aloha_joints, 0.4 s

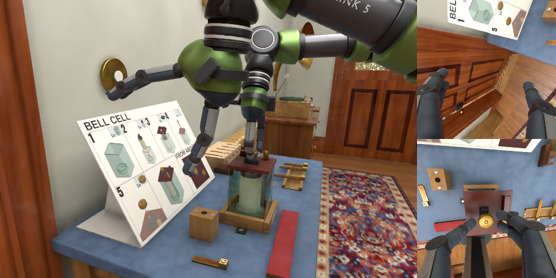R joints -34 35 52 29 -80 101, 562 132 189, 6 -17 -98, 32 -93 18, 35, tips 0 -27 145, 12 25 147, -12 26 147. L joints 24 8 106 0 -109 0, 563 434 291, 65 29 -71, -64 -29 -71, 126, tips 0 75 145, 12 -74 147, -12 -74 147. Torso joints 816. Base. Camera 273 690 378, 58 -77 -26, -79 -61 1
[0.416, 0.136, 1.854, 0.003, -1.900, 0.008, 1.00, 0.000, 0.075, 0.145, 0.012, -0.074, 0.147, -0.012, -0.074, 0.147, -0.587, 0.609, 0.915, 0.503, -1.399, 1.770, 0.28, 0.000, -0.027, 0.145, 0.012, 0.025, 0.147, -0.012, 0.026, 0.147, 0.816, 0.000, 0.000, 0.000]

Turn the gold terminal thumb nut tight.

[0.417, 0.136, 1.855, 0.003, -1.901, 0.008, 1.00, 0.000, 0.075, 0.145, 0.012, -0.074, 0.147, -0.012, -0.074, 0.147, -0.597, 0.750, 0.662, 0.359, -1.794, 0.759, 0.28, 0.000, -0.027, 0.145, 0.012, 0.025, 0.147, -0.012, 0.026, 0.147, 0.816, 0.000, 0.000, 0.000]
